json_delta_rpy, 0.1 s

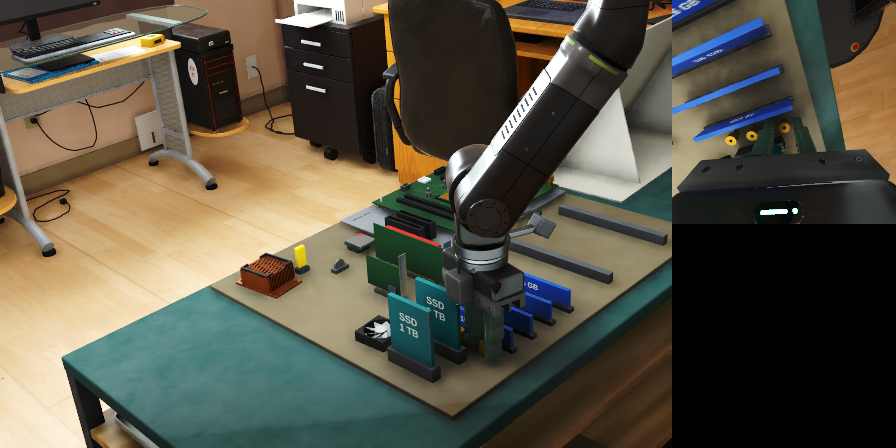R 381 224 28, 0 0 -100, -96 27 0, 27. Base. Camera -230 970 670, 69 -58 -43, -68 -73 -10

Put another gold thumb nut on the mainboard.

{"arm": {"grip": 0.00}}
